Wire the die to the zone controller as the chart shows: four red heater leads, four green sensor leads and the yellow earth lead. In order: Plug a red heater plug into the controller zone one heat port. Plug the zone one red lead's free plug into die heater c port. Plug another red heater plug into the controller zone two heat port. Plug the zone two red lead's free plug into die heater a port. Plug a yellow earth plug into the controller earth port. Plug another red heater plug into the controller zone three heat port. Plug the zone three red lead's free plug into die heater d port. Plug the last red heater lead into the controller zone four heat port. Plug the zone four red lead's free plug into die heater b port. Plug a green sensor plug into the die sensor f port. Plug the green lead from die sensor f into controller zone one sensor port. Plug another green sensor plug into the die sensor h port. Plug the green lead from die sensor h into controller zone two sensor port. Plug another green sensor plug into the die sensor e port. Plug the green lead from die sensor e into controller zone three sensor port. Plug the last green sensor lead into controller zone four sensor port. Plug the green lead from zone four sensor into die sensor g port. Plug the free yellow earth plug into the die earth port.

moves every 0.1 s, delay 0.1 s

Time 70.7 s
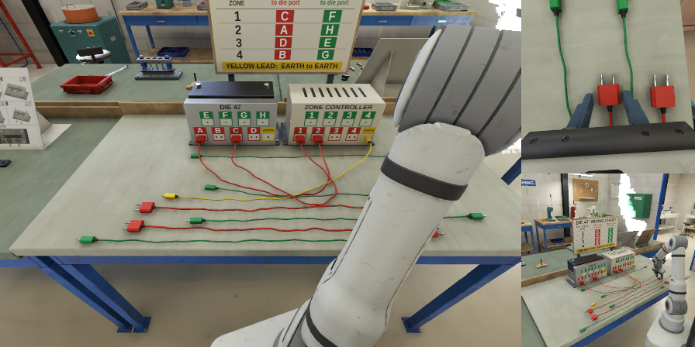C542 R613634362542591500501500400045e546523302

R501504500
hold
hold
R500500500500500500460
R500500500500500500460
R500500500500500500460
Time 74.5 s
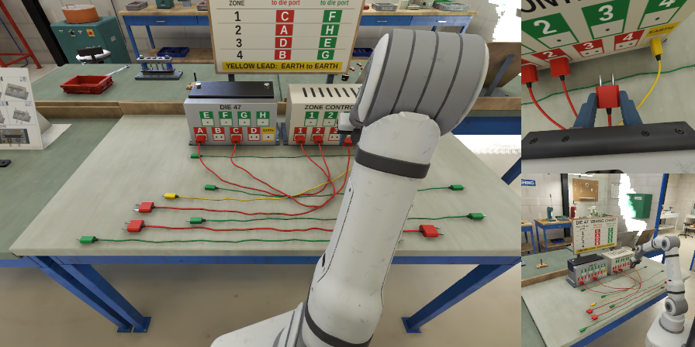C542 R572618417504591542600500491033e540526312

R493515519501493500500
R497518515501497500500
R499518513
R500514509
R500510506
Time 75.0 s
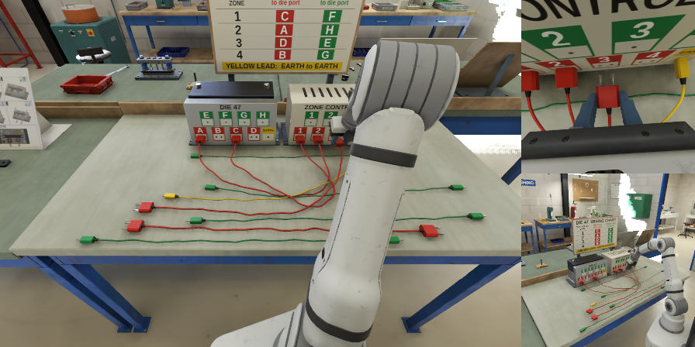C542 R569626425500591542600500500033e542530321

hold
R500501500
R500500500
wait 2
R500500501500499500500
R500499503
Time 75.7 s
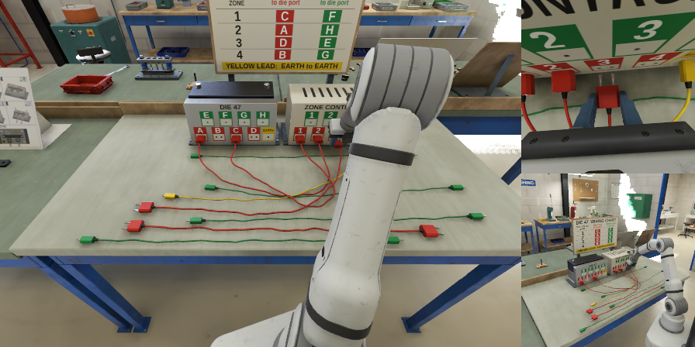C542 R569628426500591543600499500033e542532323

R500500505
R500500506
R500500507
R500499508
R500499509
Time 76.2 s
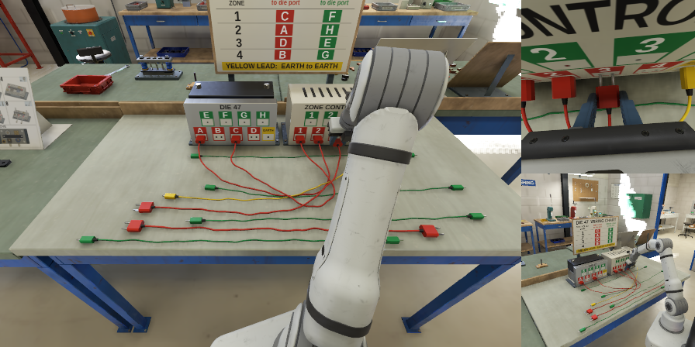C542 R569628429500591542600500501033e543533325

R500500509
R500500511
R500500512
R500500511
R500500512
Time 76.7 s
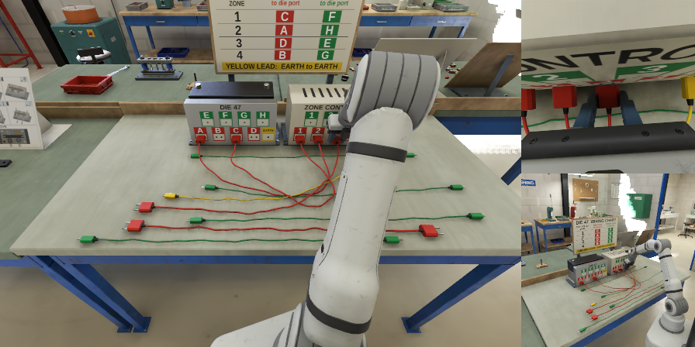C542 R569627433500591541600500501033e543535329

hold
hold
R500500505
R500500501
R500500499
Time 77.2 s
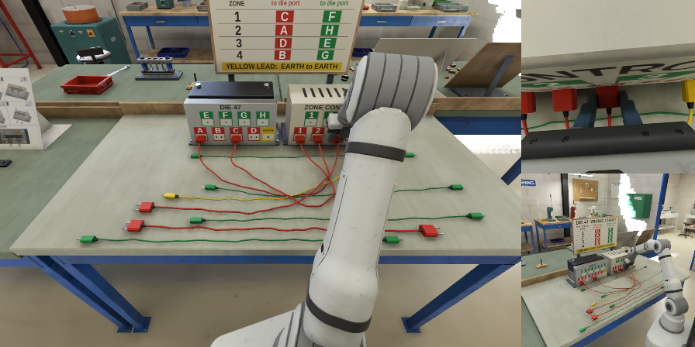C542 R569627434500591541600499501033e543536329

R500500498
hold
hold
R500500498499500501510
hold
hold
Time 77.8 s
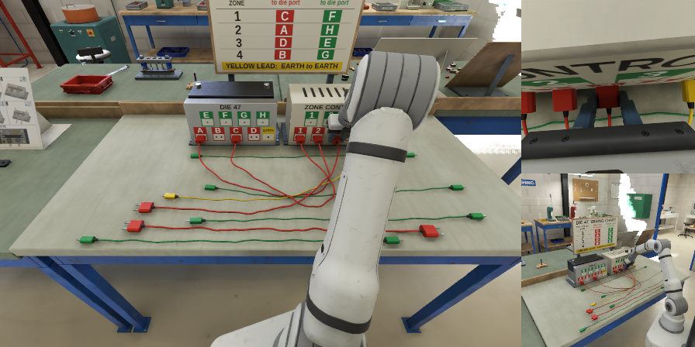C542 R569628433500591542600500501033e543535328

hold
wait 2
R500498499
R500495498
R500490494
R500484490
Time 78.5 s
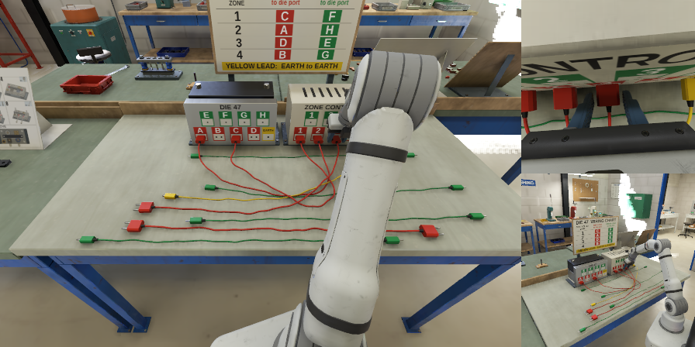C542 R569627433499591542600500501043e543535328

R499479485500499500500
R497476479
R490478475500497500500
R480482473500494500500
R467489474500490500500
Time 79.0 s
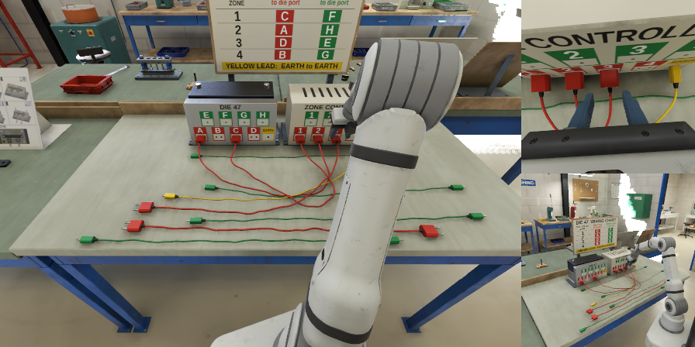C542 R568617424499591542600500503043e540529318

R456495477500487500500
R449499478500485500500
R446501479500485500500
R446502478500485500500
R446502479500484500500
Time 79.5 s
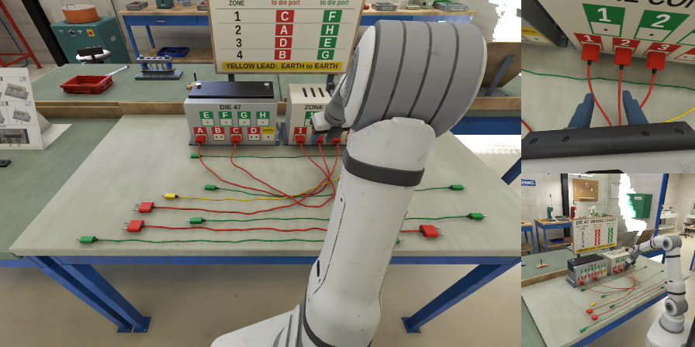C542 R549614413491591542598500522043e533522305

R446502479499484501500
R446501478499484501500
R447501478500484501500
R447501478500484500500
R446502478500485500500
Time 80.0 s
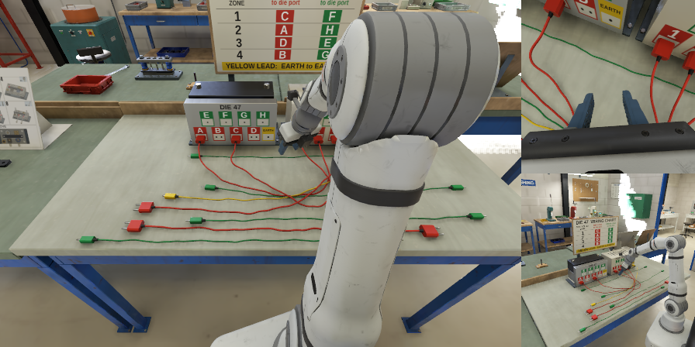C542 R519615401479591537587499550043e527520297

R446502478499485501500
R446501478499484501500
R447502478499484501500
R446502478500484501500
R447501478500484501500
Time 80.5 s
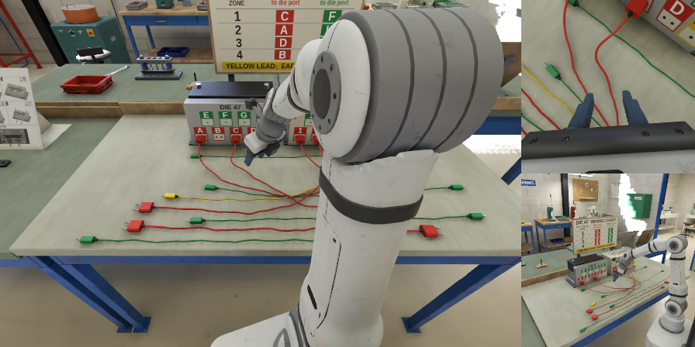C542 R492616390470591529570500571043e522519292

R447501478500484500500
R447501478500484500500
R447501478500484501500
R447501478500484501500
R447502478500485501503
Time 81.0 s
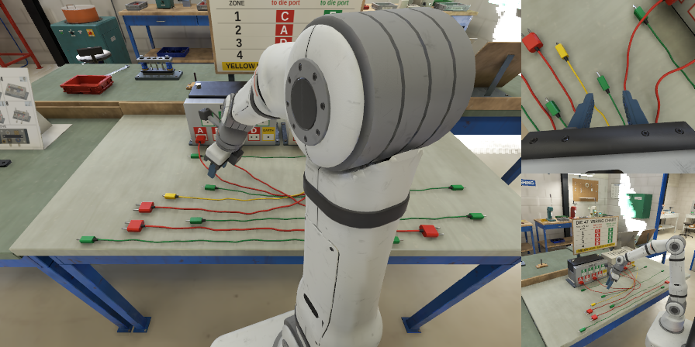C542 R467617380464591522550499586043e518519291

R446502478499485501500
R447501478499484501500
R447501478500484501500
R449503479500485500500
R451505480500486500500
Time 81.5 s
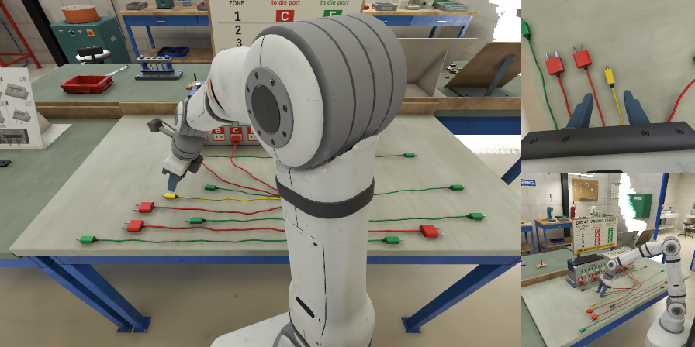C542 R438618367459591509522500597046e510520295

R459508484500488501500
R471512488500491501500
R483513493500495501500
R492512497
R498508499
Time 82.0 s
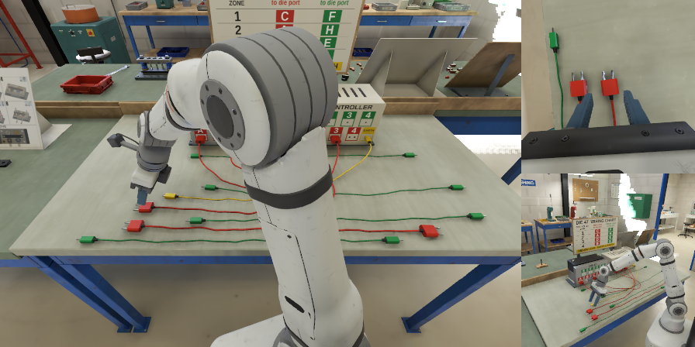C542 R421622360458591502505500600046e500523299

hold
hold
hold
hold
R499504501500498500500
R498510503500497500500
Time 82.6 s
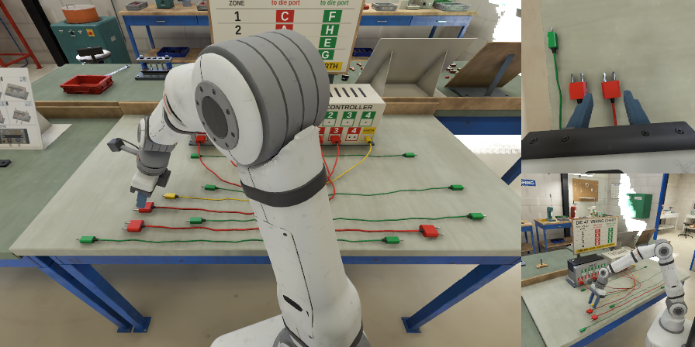C542 R420625359457590502504500600046e499524300

R496517504499496499500
R496520504499496499500
R496519502500497500500
R496516501
R497512500
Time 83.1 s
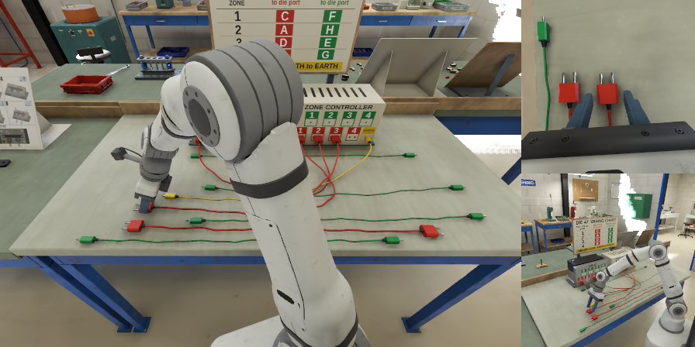C542 R418633361458591499498501600046e495527305

R498509500
hold
hold
R500500500
R500500500500500500460
R500500500500500500460
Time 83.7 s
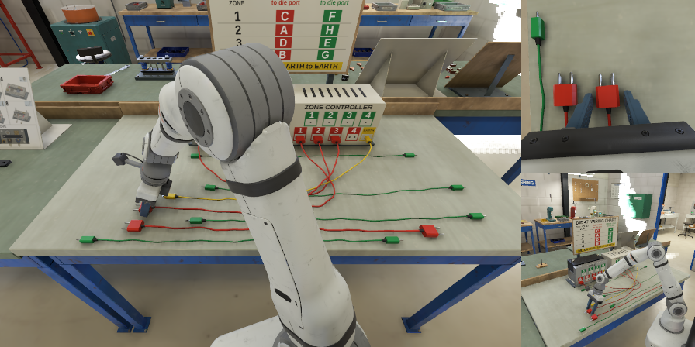C542 R417637361458591499498500600046e493528307

R500500500500500500460
R500500500500500500463
hold
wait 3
R500494500
R501487500
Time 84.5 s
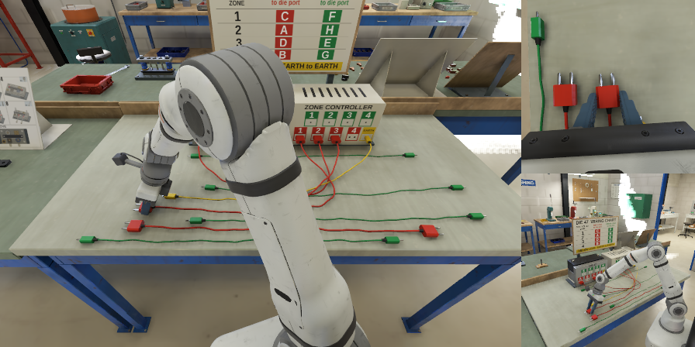C542 R417637361458591499498500600033e493528307

R502477502500501500500
R505472505500503500500
R512473510500508500500
R520479516500512500500
R527487521500516500500
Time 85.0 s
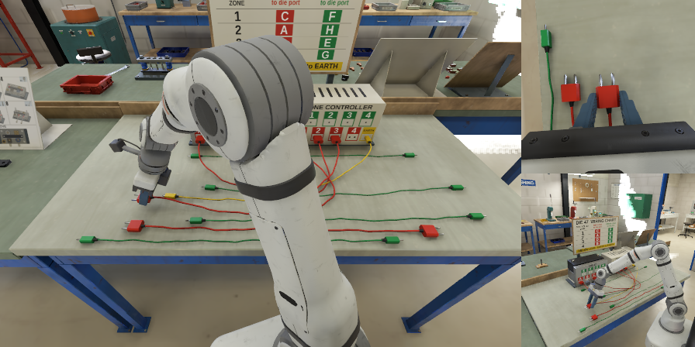C542 R419626363458591501503500600033e498525303

R531493525500519500500
R533496527500521500500
R534495528500521500500
R534496527500520499500
R534497527500520499500
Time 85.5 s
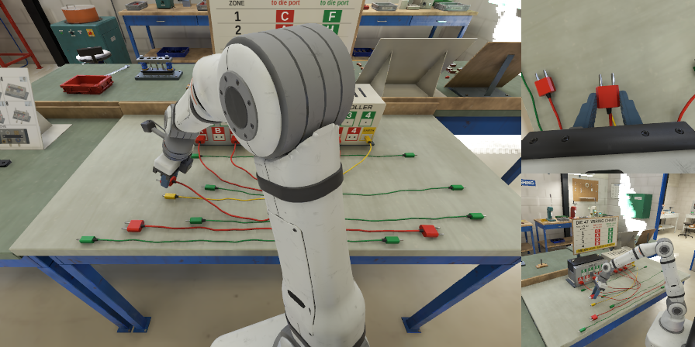C542 R435622375460590514535501594033e505523301

R534497527500521499500
R535497527500521500500
R535496527500521500500
R535497527500521500500
R534497527501520499500
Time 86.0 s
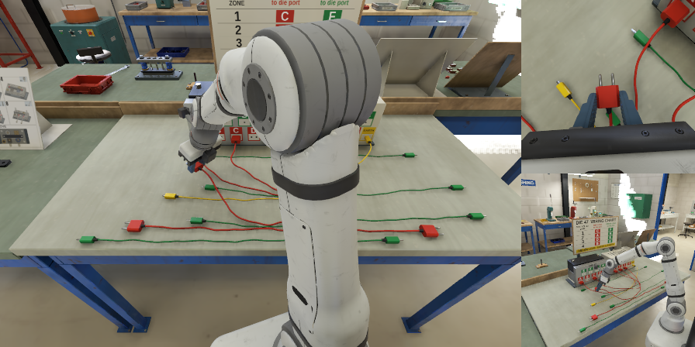C542 R452620389467591527566501575033e510522301

R535497527501520499500
R535497526500521499500
R535497526500521500500
R535497526500521500500
R535496526500520500500
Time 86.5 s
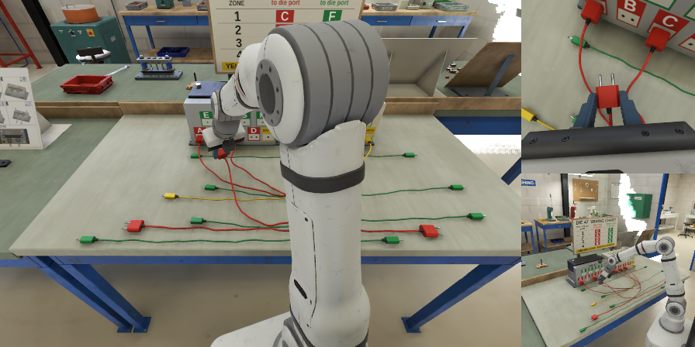C542 R470619402479591537588501547033e513523304

R535497526500520499500
R535497526501520499500
R533499524501519499500
R529502523500517500500
R520509521500513500500
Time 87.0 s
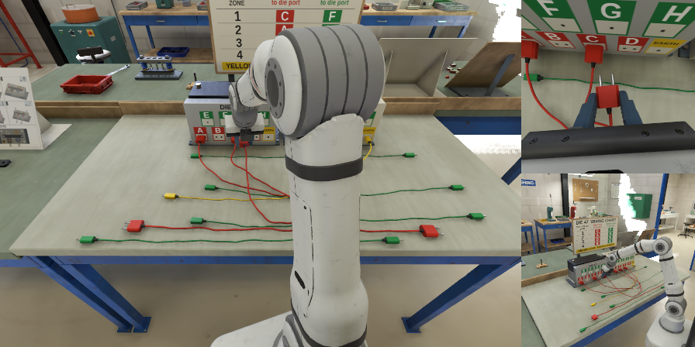C542 R487618415493591542599501514033e514524310

R512514519500508500500
R506518516
R502519513
R500515510
R500509506
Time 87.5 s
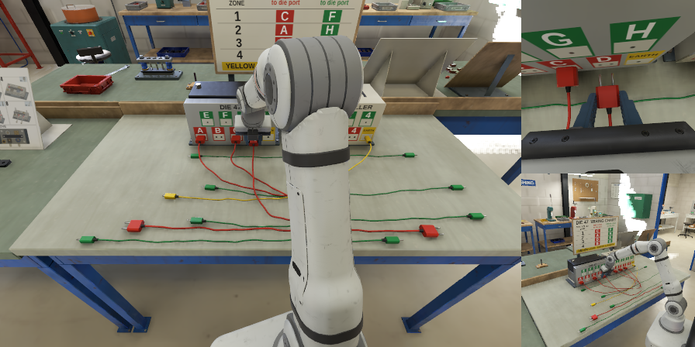C542 R493624424499591542600501501033e514529320

R500504502
hold
hold
R500499500
hold
R500499501
